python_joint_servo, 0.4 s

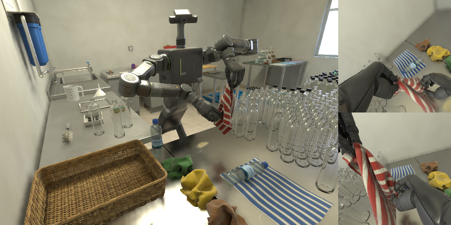R joints 74 57 -102 132 3 -54 149, 438 -100 221, 32 72 -62, 92 -40 0, 0, tips 16 47 119, 20 59 124, 4 61 123, -13 61 122, -28 63 110. L joints 103 14 -85 98 68 -84 73, 469 -58 373, 0 0 -100, -98 22 0, 0, tips 14 -41 122, 20 -52 126, 3 -50 126, -13 -47 122, -28 -49 109. Torso joints 362. Base. Camera 1023 -813 604, -77 52 -38, 57 82 -4
right.servo_j([1.288, 1.002, -1.775, 2.296, 0.059, -0.938, 2.596])
right.gripper.move(0.000)
right.move_thumb(0.016, 0.047, 0.119)
right.move_index(0.020, 0.059, 0.124)
right.move_middle(0.004, 0.061, 0.123)
right.move_ring(-0.013, 0.061, 0.122)
right.move_little(-0.028, 0.063, 0.110)
left.servo_j([1.791, 0.236, -1.488, 1.713, 1.179, -1.472, 1.275])
left.gripper.move(0.000)
left.move_thumb(0.014, -0.041, 0.122)
left.move_index(0.020, -0.052, 0.126)
left.move_middle(0.003, -0.050, 0.126)
left.move_ring(-0.013, -0.047, 0.122)
left.move_little(-0.028, -0.049, 0.109)
torso.move(0.362)
base.move(0.000, 0.000, 0.000)

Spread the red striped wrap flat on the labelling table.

right.servo_j([1.283, 1.002, -1.773, 2.305, 0.054, -0.947, 2.597])
right.move_thumb(0.018, 0.060, 0.113)
right.move_index(0.020, 0.049, 0.120)
right.move_middle(0.004, 0.057, 0.122)
right.move_ring(-0.013, 0.058, 0.122)
right.move_little(-0.027, 0.060, 0.110)
left.move_thumb(0.019, -0.064, 0.112)
left.move_index(0.019, -0.033, 0.118)
left.move_middle(0.005, -0.040, 0.121)
left.move_ring(-0.013, -0.048, 0.122)
